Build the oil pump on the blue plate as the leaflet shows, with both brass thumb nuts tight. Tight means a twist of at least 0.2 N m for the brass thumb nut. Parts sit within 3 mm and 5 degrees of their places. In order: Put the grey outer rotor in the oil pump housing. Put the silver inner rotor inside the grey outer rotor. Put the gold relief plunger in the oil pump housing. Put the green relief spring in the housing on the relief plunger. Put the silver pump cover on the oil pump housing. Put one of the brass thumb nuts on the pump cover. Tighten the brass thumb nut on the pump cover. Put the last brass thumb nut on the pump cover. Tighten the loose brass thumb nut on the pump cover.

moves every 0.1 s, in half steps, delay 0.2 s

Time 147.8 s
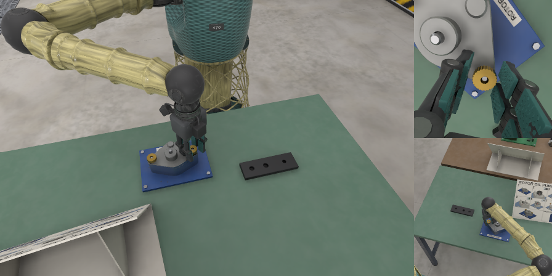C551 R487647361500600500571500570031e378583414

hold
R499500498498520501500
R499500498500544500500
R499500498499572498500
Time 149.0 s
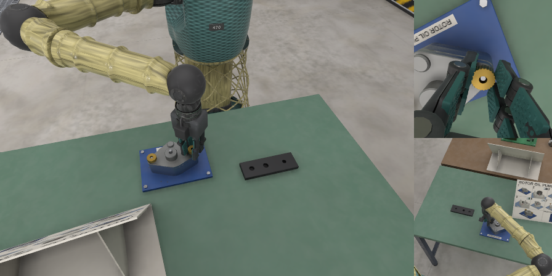C551 R487647362499600500583501445024e379581413

R504500499499606496500e497492503
R503500497499606496500
R503500497499606498500e500498500
R503500497497606499500
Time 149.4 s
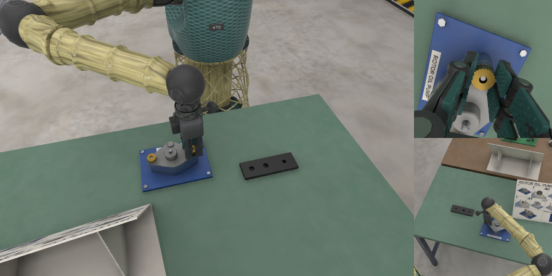C551 R487647362499600500520501402024e379579414

R503500497497606499500
R503500497499608498500e499492503
R503500497499606496500
R503500497497606497500e502496499
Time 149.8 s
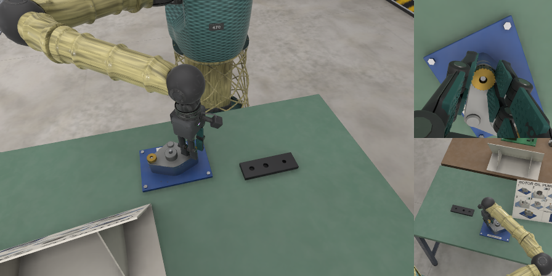C551 R487647362499600500445500417024e379577414

R503500497497606499500
R503498497499606498500
R501500497499606498500
R501500497499606498500e499494503
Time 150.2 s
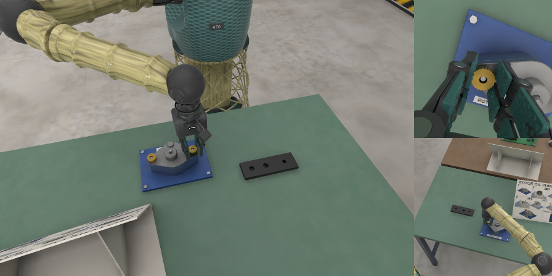C551 R487647362499600500402499480024e379576414

R501498497499606496500
R501498497499606496500
R501498497497606499500e499490503
R501498497497596499500
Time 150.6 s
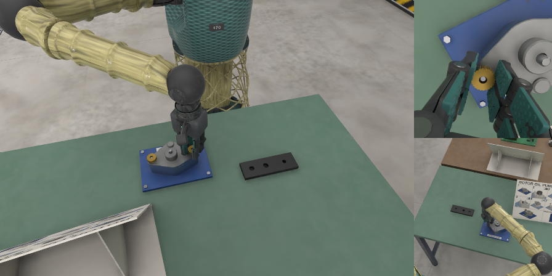C551 R487647362500600500416499555024e380574414

R501498497499578498500
R501498497499552498500
hold
hold
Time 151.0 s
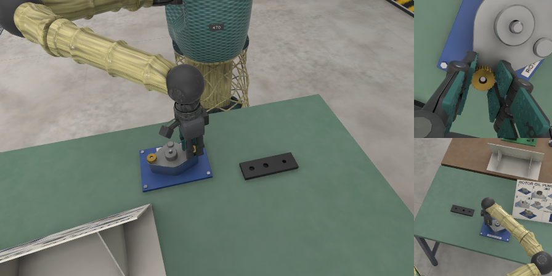C551 R487647362500600500463500593024e380572415

R501498497500506500500
R503498497500512500500
R503498497500518500500
R503498497499528498500
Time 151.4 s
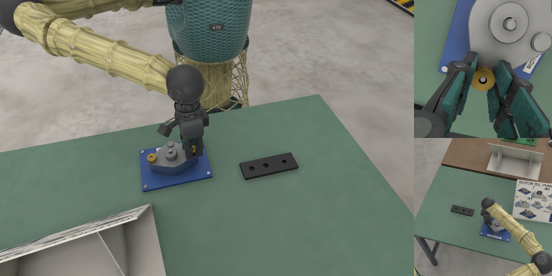C551 R487647362500600500469500595024e380571415

R504498499497534499500e500502500
R503498497497532499500
R503500497500524500500
R503500497500516500500
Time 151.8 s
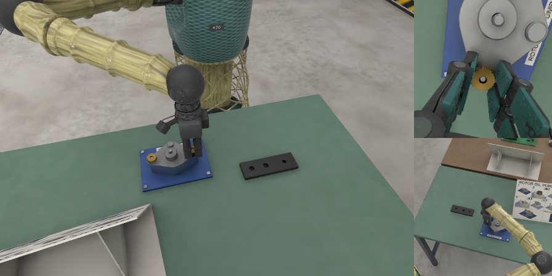C551 R487647362499600500487500599024e380571415

hold
hold
R503498497497502499514
R503498497497502499510
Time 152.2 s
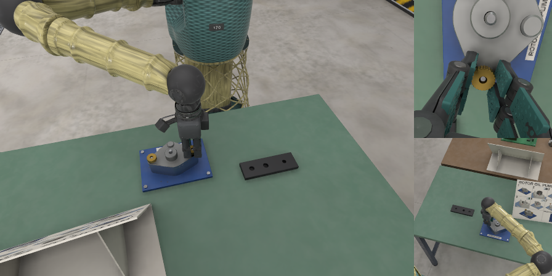C551 R487647362499600500495500600024e380571415

R502500499
hold
R499498503500498500500
R498492501500478500500
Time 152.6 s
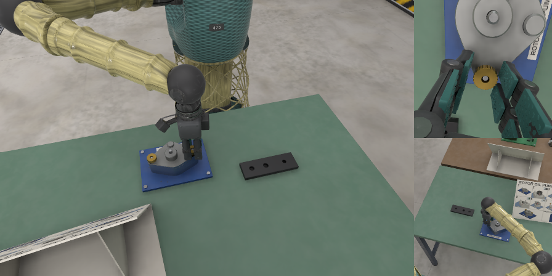C551 R487647361500600499496501600034e380571415

R500484500500454500504
R501480502501426502500
R501482502501406502500e499508498
R502488499499398503500e496512499
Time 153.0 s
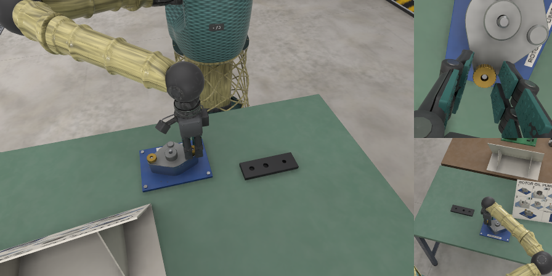C551 R487645361500600500472501596037e380570415

R499496498499396503496e497512499
R500506500501396502500
R503514501501396502500
R503518501500410500500e499522496
